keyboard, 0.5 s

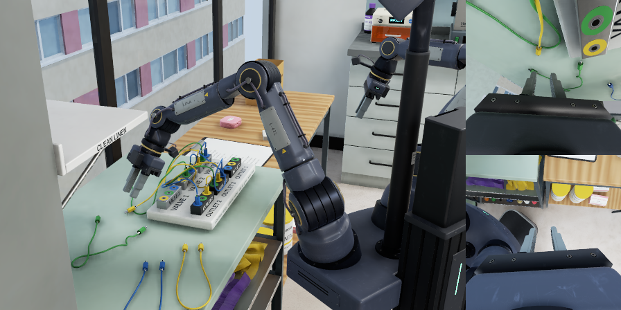R 403 576 1654, -37 93 6, 17 0 99, 30. L -292 707 1370, -45 85 -29, 63 8 -77, 28. Base. Camera 788, 0 40 92, 100 1 0

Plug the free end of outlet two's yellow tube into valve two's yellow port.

L> d1 f17 w22 k4 e6 l2
